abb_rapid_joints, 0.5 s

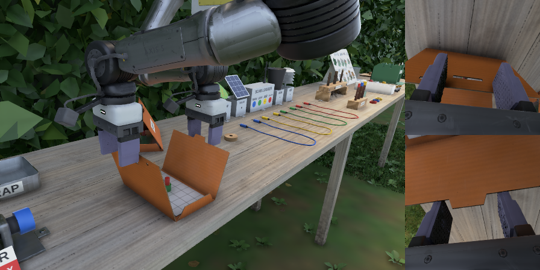R joints 36 0 -93 104 37 -99 92, 215 120 115, 0 0 -100, 15 -99 0, 60. L joints 61 37 -93 102 62 -76 -102, 455 157 140, 1 1 -100, 15 -99 -1, 60. Torso joints 505. Base. Camera 634 655 377, -57 -74 -35, -80 60 5
T_ROB_R: MoveAbsJ [36.1,0.0,-93.2,104.0,36.8,-99.2,92.1], vmax, fine, tool0;
T_ROB_R: g_MoveTo 60.0;
T_ROB_L: MoveAbsJ [60.9,37.4,-92.8,102.3,61.7,-76.0,-102.2], vmax, fine, tool0;
T_ROB_L: g_MoveTo 60.0;
Set_torso [505.1];
Set_base [0.0,0.0,0.0];

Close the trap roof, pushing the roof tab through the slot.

T_ROB_R: MoveAbsJ [39.7,-0.3,-93.3,99.9,32.0,-95.5,89.4], vmax, fine, tool0;
T_ROB_L: MoveAbsJ [57.9,38.6,-93.3,107.5,65.3,-77.4,-99.3], vmax, fine, tool0;
Set_base [-0.1,0.0,0.0];
